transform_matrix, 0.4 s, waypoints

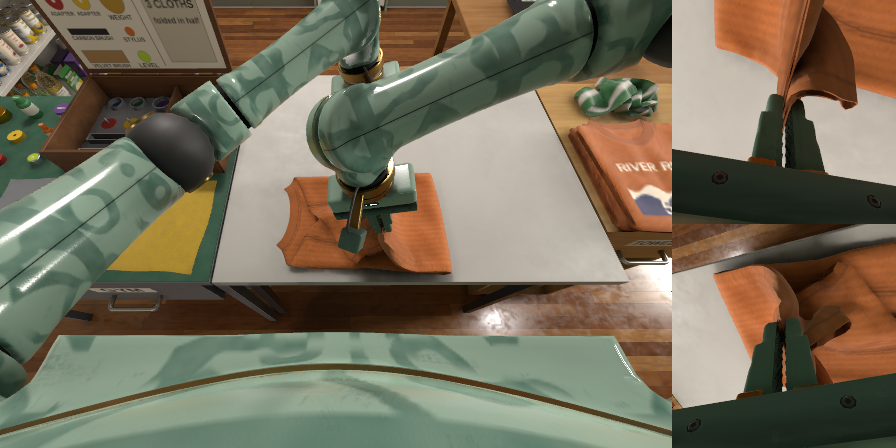R 335 -76 946, 0 -29 -96, 2 96 -29, 5. L 543 -78 946, 1 -28 -96, 2 96 -28, 5. Base. Head 0 63. Camera 133 0 1344, 45 0 -89, 0 -100 0
right matrix: -1.000 0.022 -0.005 0.335 0.022 0.956 -0.291 -0.076 -0.002 -0.291 -0.957 0.946; gripper: 0.005
left matrix: -1.000 0.019 0.014 0.543 0.014 0.960 -0.280 -0.078 -0.019 -0.279 -0.960 0.946; gripper: 0.005
base: 0.000 0.000 0.000
head: 0.002 1.099

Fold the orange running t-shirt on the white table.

right matrix: -1.000 0.022 -0.007 0.334 0.023 0.939 -0.342 -0.041 -0.001 -0.342 -0.940 0.916; gripper: 0.007
left matrix: -1.000 0.023 0.004 0.542 0.021 0.943 -0.332 -0.042 -0.011 -0.332 -0.943 0.915; gripper: 0.007
